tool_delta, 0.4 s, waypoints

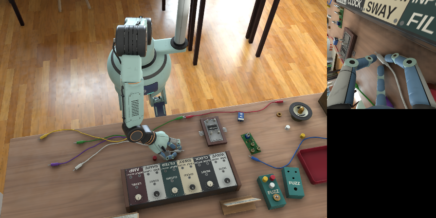R 62 1182 656, 67 74 7, -74 67 -8, 23, tips 0 -21 147, 17 7 145, -17 8 145. Base. Camera 1199, 1 80 60, 100 -1 0

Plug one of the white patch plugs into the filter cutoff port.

R500502505500500500499t500505500i498503503m502503503 B500500500
